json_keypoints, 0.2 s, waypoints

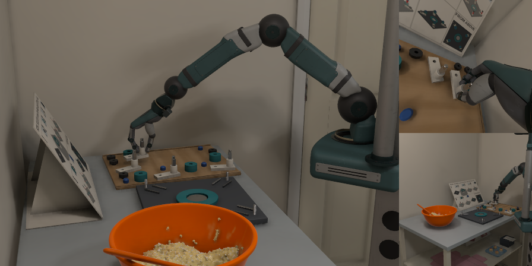R 693 246 59, 0 0 -100, 94 34 0, 16, tips 15 31 124, 24 62 125, 6 62 125. Base. Camera -313 1590 606, 48 -83 -28, -86 -50 0
{"arm": {"points": [693.4, 245.8, 179.1, 676.6, 239.9, 59.1, 710.2, 252.0, 59.1], "thumb": [15.5, 31.2, 124.2], "index": [23.9, 62.2, 125.0], "middle": [6.1, 61.7, 124.9]}, "base": [0.0, 0.0, 0.000]}

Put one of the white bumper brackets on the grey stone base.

{"arm": {"points": [683.7, 257.1, 216.9, 673.9, 253.6, 96.9, 693.5, 261.1, 97.0], "thumb": [16.0, 36.3, 123.0], "index": [23.0, 60.2, 124.5], "middle": [6.1, 59.5, 123.9]}, "base": [0.2, 0.0, 0.000]}
